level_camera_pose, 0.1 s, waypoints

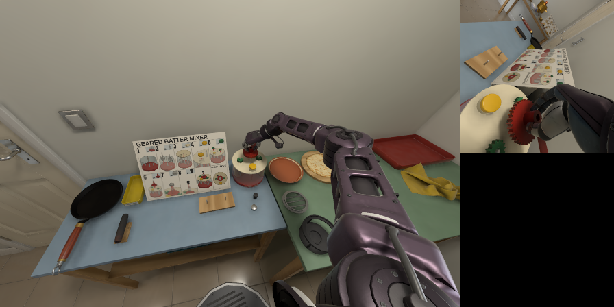R 99 500 546, -1 96 28, -100 -1 0, 17, tips 12 24 104, 20 53 105, 6 54 105, -8 36 47, -19 35 43. Base. Head -21 44. Camera 704, 0 70 72, 100 0 0
R525625387499596528400499500017t500500500i500500500m500500500r500500500l500500500 B500500500 E500500

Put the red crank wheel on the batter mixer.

R525628386499596529400498501002t501517494i498491497m499492497 B499500500 E502500
